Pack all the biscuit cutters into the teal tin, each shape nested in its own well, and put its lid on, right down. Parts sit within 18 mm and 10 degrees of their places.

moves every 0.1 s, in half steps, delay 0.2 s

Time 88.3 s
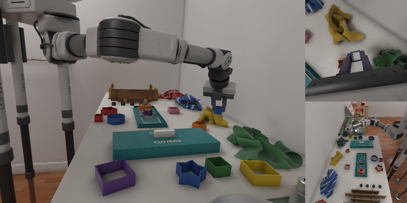C512 R568545428525587542588498453027e481488353

R388502531500472500500
R388502529500470500500
R390502529502470502500
R390500531502470502500
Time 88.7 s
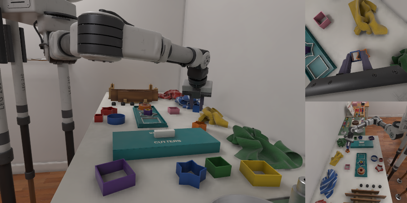C512 R546545434516587546595498470027e473488346

R388500531500472502500
R388504531500472502500
R390508529500472502500
R396522528500470502500
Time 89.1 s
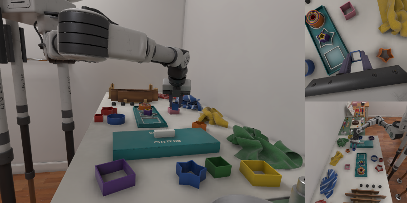C512 R524545440506587549599498490027e466488341

R406544525500470500500
R427558520500474500500
R457558509500480500500
R482542503500488500500
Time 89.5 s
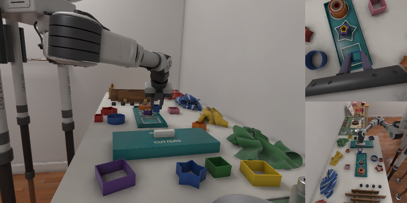C512 R504551446496587549599499510027e463490338

R496522500
R500506500
hold
hold
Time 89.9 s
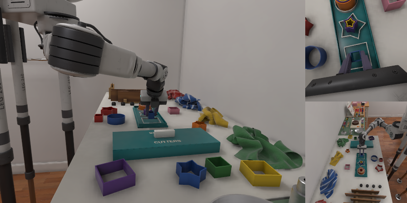C512 R500558447492587549598499518027e463495339

R502510500500500502500
R502520500
R500522500
R500518500
R500510500
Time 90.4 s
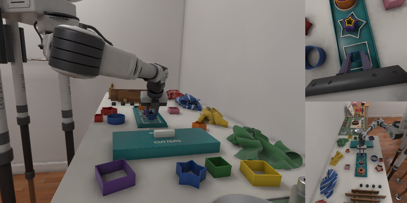C512 R500560447492587549598500518027e463496339

hold
hold
R500502500498500500540
R500502500498500500540
